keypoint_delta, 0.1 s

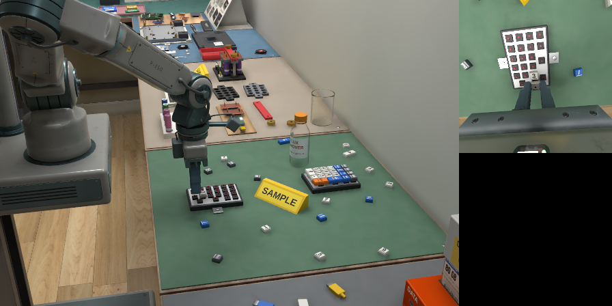R -87 605 1075, 0 100 0, 16 0 -99, 16. Base. Camera 652, -1 44 90, 100 2 0

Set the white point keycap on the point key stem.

R497501502500501494499501505 B500500500
